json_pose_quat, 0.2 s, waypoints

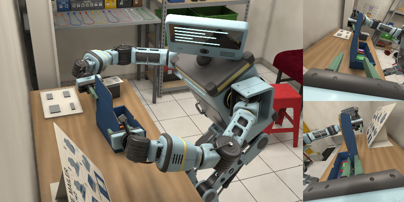R 620 -76 165, -9 96 -25, 100 9 0, 7. L 630 190 171, -6 -95 -30, -100 6 1, 60. Base. Camera 1008 1170 917, -40 -77 -51, -90 44 3
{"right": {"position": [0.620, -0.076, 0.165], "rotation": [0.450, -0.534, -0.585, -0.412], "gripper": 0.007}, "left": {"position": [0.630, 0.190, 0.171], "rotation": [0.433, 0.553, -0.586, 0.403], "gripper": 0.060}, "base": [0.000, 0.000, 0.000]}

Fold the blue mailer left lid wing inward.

{"right": {"rotation": [0.450, -0.534, -0.585, -0.413], "gripper": 0.000}, "left": {"position": [0.659, 0.186, 0.166], "rotation": [0.441, 0.543, -0.592, 0.400]}}
